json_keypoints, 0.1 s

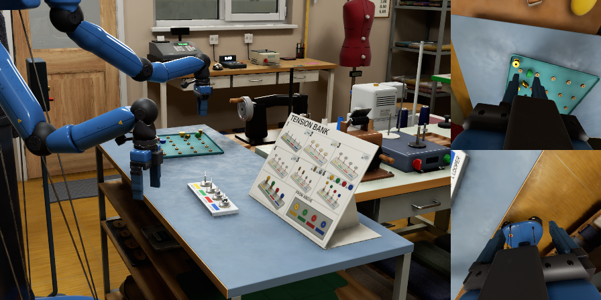R 555 -139 103, 0 0 -100, 0 -100 0, 94. L 363 766 116, 1 0 -100, 66 -75 0, 29. Base. Camera 1231 -1413 652, -31 90 -29, 94 33 1
{"right": {"points": [555.2, -138.4, 222.6, 555.2, -81.5, 102.5, 555.2, -195.5, 102.7]}, "left": {"points": [362.3, 765.4, 236.1, 379.1, 747.1, 116.1, 346.8, 784.3, 116.0]}, "base": [0.0, 0.0, 0.000]}

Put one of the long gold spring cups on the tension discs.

{"right": {"points": [555.5, -139.2, 222.3, 555.5, -82.3, 102.3, 555.4, -196.3, 102.3]}, "left": {"points": [362.9, 764.8, 236.3, 379.6, 746.6, 116.3, 347.3, 783.8, 116.3]}, "base": [-22.5, 22.8, -0.016]}
